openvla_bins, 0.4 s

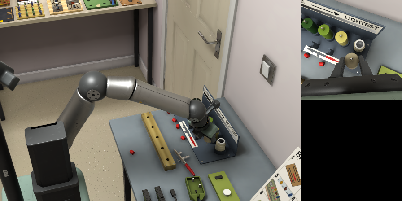R 228 142 1622, 33 47 82, 70 45 -55, 36. Base. Camera 1241, 1 -77 -63

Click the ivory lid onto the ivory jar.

165 118 133 158 194 130 75 128 128 128
